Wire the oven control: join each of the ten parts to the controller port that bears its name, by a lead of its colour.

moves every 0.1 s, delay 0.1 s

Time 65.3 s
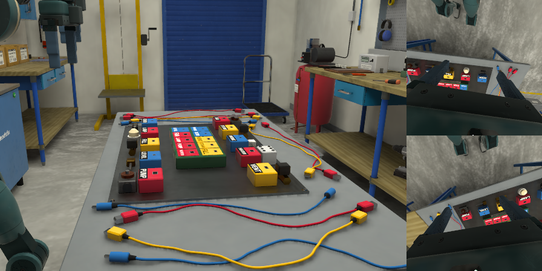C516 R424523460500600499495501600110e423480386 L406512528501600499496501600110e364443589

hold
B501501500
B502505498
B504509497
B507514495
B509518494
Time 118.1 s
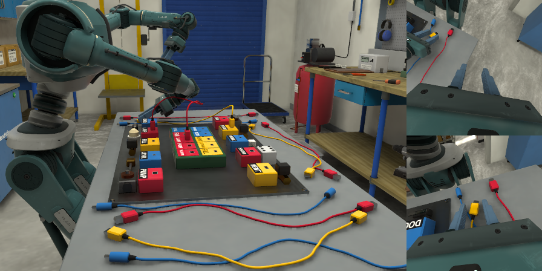C516 R442585587416553491489500599036e473537522 L456539650448582478460500592036e410491672

R500500500500500500464
hold
hold
hold
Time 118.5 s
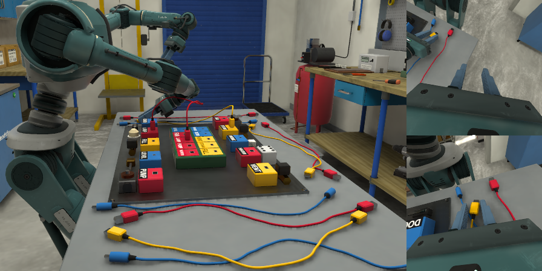C516 R442585587416553491489500599020e473537521 L456539650448582478460500592036e410491672

hold
hold
hold
hold
R501485498501500493500
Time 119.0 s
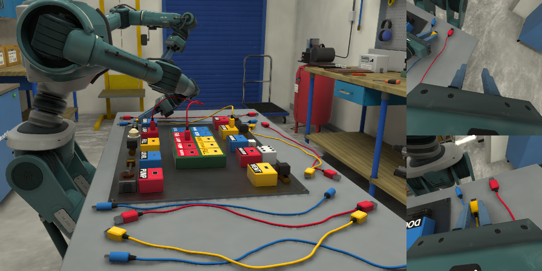C516 R442585587416553491489500599018e473537522 L456539650448582478460500592036e410491672

R503469496502500487500
R507460489502499486500
R511456483502499486500
R516457476502499486500
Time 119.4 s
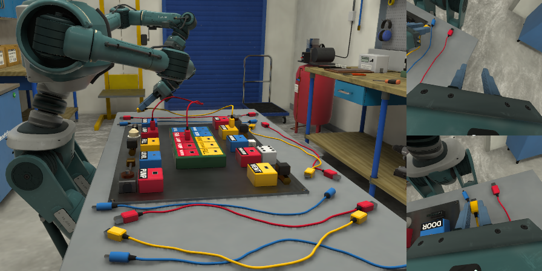C516 R445569583429570492489499599018e482523513 L456539650448582478460500592036e410491672

R519461470501500486500e516459466
R522466465501500486500
R524471462501499486500
R526475459502499487500
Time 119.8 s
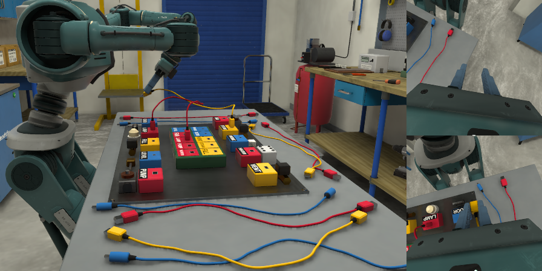C516 R454553568446584494488499599018e487506496 L456539650448582477460500592036e410491672

R528479458502499486500
R528482457501499486500
R528484457501499486500e495479456
R529487456501500486500e491480453
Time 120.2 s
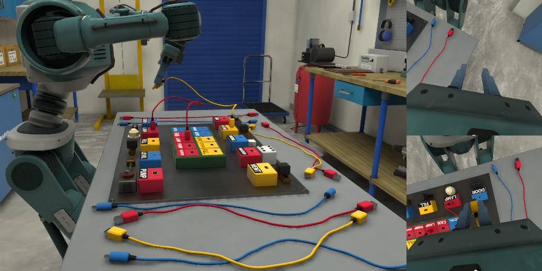C516 R466545549465594497487499599018e487497476 L456539650448582477460500592036e410491672

R530490455502500486500
R530493455502499485500
R530494455501500485500
R530497455501500486500
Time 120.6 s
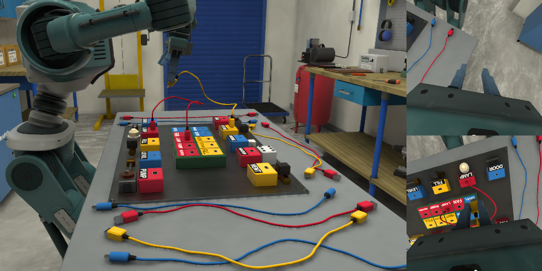C516 R480541529486599500487499599018e481493455 L456539650448582477460500592036e410491672

R530499455502500486500e477502456
R530502454502500485500e473504456
R530506455502500485500e471509458
R529511456502500486500e470513463
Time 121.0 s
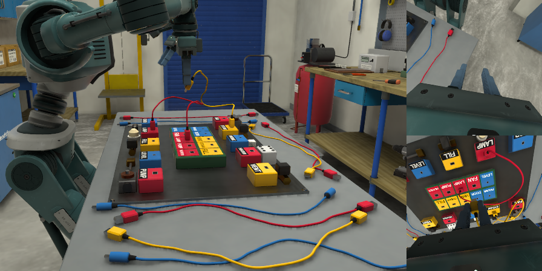C516 R493542509508600503486498599018e469495435 L456539650448582477460500592036e410491672

R529517457502500486500e468514466
R526527462502500485500e467518468
R521535469502500485500
R513539480502500486500
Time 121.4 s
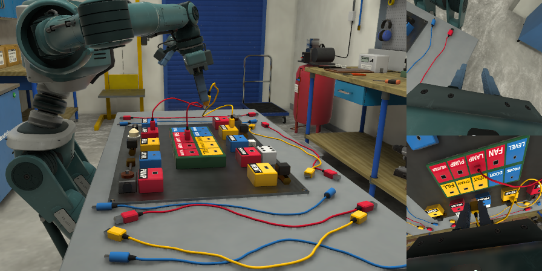C516 R503551493527596506485498599018e458501424 L456539650448582478460500592036e410491672

R507539490502500486500
R503533497502500485500
R501524500502500486500
R500512500502500492500
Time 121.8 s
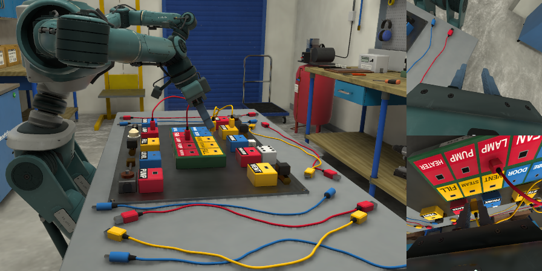C516 R506567489547588509484498599018e449509417 L456539650448582478460500592036e410491672

R500503500501500497500
hold
hold
R500500500
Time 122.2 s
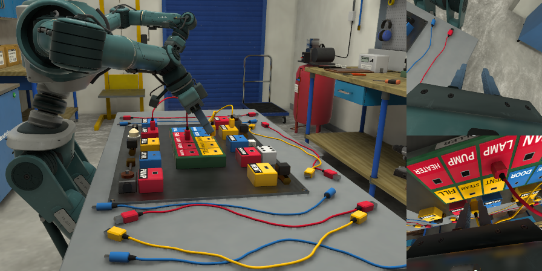C516 R506569489552585510484498599018e447510416 L456539650448582478460500592036e410491672

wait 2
R500505500499500500500
R500510500
R500510500
R500508500
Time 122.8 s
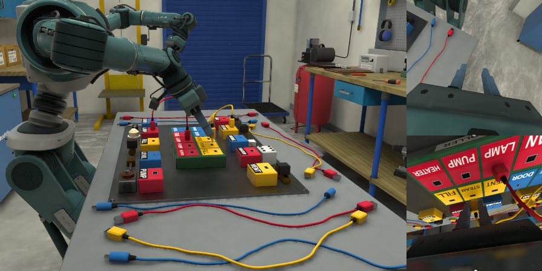C516 R506571489551585509484499599018e448511417 L456539650448582478460500592036e410491672

R500510500
R500513500
R500510500
hold
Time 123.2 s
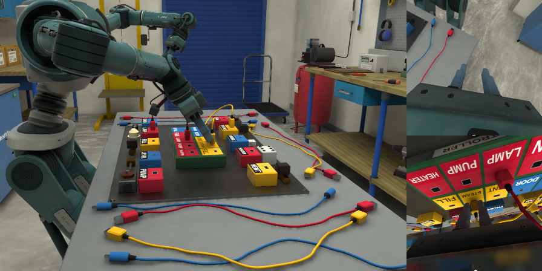C516 R505575489552585509484499599018e449512417 L456539650448582478460500592036e410491672

hold
hold
R501508500
R501512500
hold
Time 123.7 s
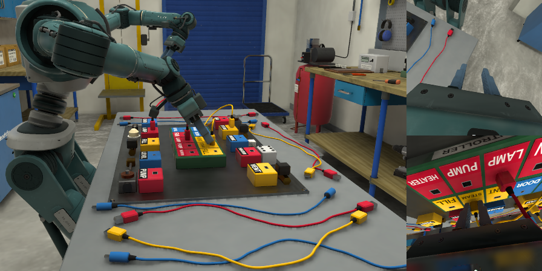C516 R505575489553584509484500599018e449513417 L455539650448582478460500592036e410491672

R501513500
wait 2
R501506500
R501500500
R501498500
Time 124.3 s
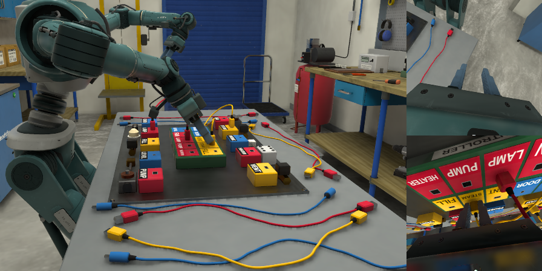C516 R505575489552585509484499599018e449513417 L456539650448582478460500592036e410491672

hold
hold
hold
R500498500500500500510
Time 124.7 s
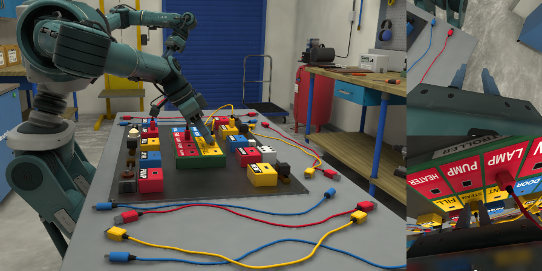C516 R506575489551586509484499599018e449513417 L456539650448582478460500592036e410491672

R500498500500500499507
hold
hold
R500499500 L499501498499500501500
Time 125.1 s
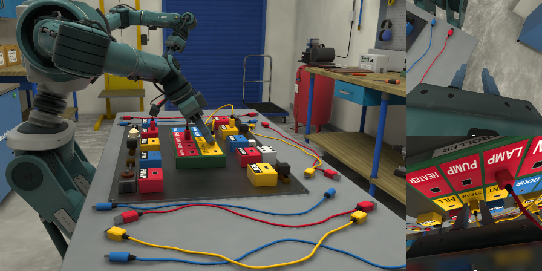C516 R506575489552585509484499599025e448512417 L456539650448582478460500592036e410491672

R500489500 L495502485499500503500
R500477500500500501500 L490503471498500505500
R500469500499503507500 L486506461498500505500
R500464500498508512500e515483508 L484509456498500505500e505497498
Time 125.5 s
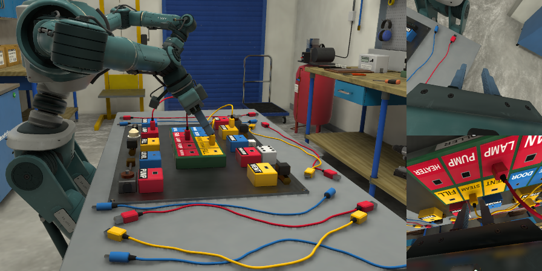C516 R506566489548587508486499599025e449510417 L452541639443578476461500592036e411491672

R500461500499511512500e516481510 L484512454497499505500
R499460500500514510500 L484514454497499505500
R498459499500515508500 L483516454497499505500
R498459498500516507511 L484517454497499505500e518508496
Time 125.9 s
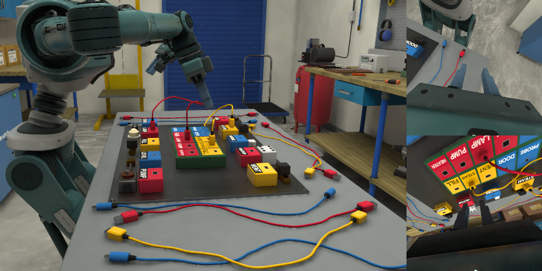C516 R505548489535594499507498600025e455502421 L445547618437573473460500592036e416491670

R496461494500516506500 L484518455497499505500
R494464489500516505500 L484520456498499505500e524512493
R489474479501517505500 L485522455497499505500
R485486471502517504500 L485523456497499505500
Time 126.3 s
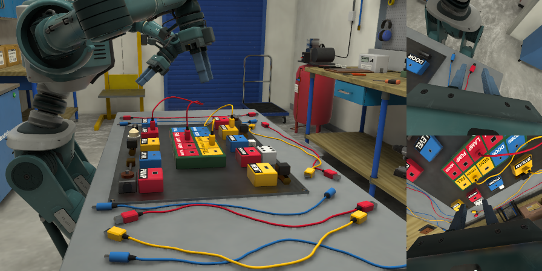C516 R503533485527596493528499596036e457497423 L438554601432567471460499592036e423494668

R483498467501517504500 L486525457497499505500
R482506466501517504500 L486527459497499505500
R482512466501517503500 L488528464497499505500e532517479
R482514467501517502500 L489528469498499505500
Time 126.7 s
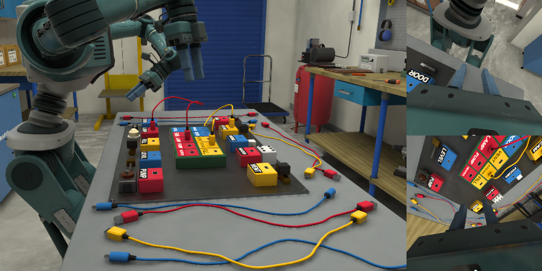C516 R494534469518598489555499583036e444501415 L431567581426559467459500591036e441502659

R483514469502517503500 L493527478498499505500
R485513472502517503500 L496523487497499504500
R487511476502517502500 L498514494498499502500
R489509481501516502500
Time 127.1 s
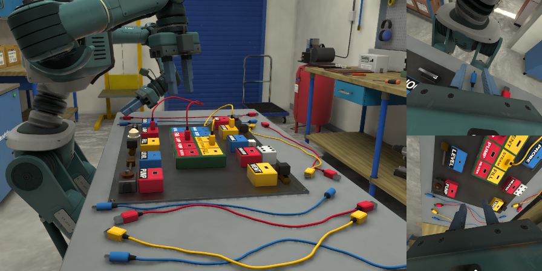C516 R487540456512599488575499566036e432506410 L429576574423553465458500591036e447510654

R494506489500510501500
R499502496500504500500
hold
hold
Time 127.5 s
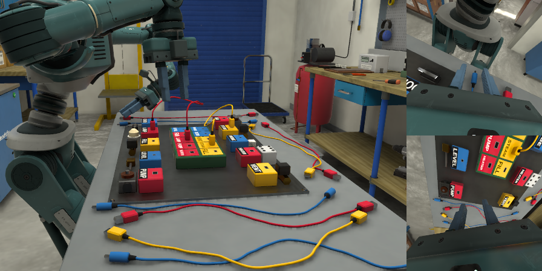C516 R486541453510599488581499558036e429506409 L429576574423553465458500591036e447510654

hold
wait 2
L501509504500500500489
L501518507500501500500
L500519506
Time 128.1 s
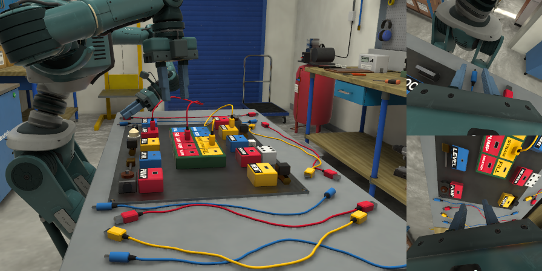C516 R486541453510599488581499558036e429506409 L429579575423553465458500591032e447511654

L500516503500501500500e503506497
L500511501e504502496
L500506500
hold
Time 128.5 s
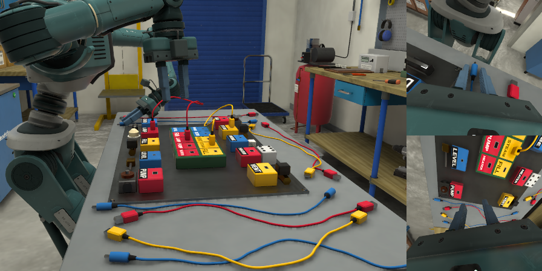C516 R486541453510599488581499558036e429506409 L429585576422553465459500591025e448514653

hold
L500501500500500500475
hold
hold
hold
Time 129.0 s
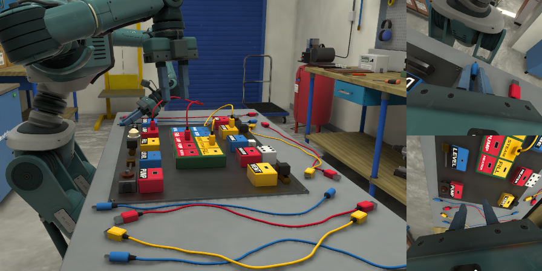C516 R486541453510599488581499558036e429506409 L430585576423553465459500591014e448514653

hold
hold
L499490500504497494500
L500478499507493487500e484477516
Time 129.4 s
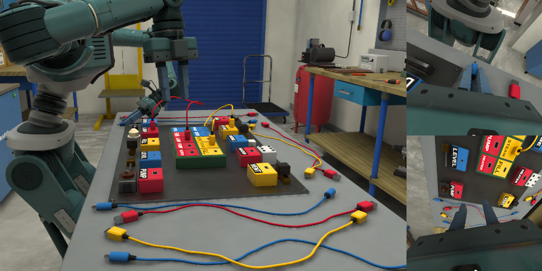C516 R486541453509599488581499558036e429506409 L429584576425556465458500591013e447512654

L502466498508492485500e479472518
L504459497508492485500
L508453495509492486500
L511450492509491487500
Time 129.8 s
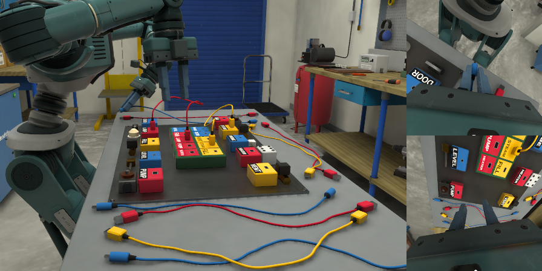C516 R486541454510599488581499558036e429506409 L431569575443574465448500585013e440502660

L515452489510491487500
L520455486510492487500e501456483
L526461482511492487500e507455475
L530469480511492488500e511459469
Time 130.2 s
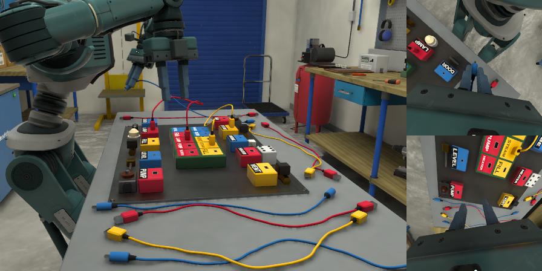C516 R486541453510599488581499558036e429506409 L440546569467591473436499576013e438478654

L533484478511492488500e515465463
L533498478511492488500
L527513482512492488500
L520523487513492488500
